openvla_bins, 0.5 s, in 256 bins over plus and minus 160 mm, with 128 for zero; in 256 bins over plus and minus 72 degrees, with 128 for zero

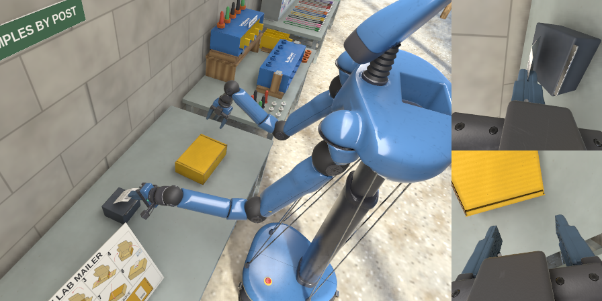R -55 -153 1607, -37 64 67, -82 -57 9, 75. L -384 183 1262, -84 6 54, 37 78 50, 0. Base. Camera 1207, 9 -71 -70

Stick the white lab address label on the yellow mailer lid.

128 128 128 128 128 128 205 177 84 168 127 131 126 0 128 128 128
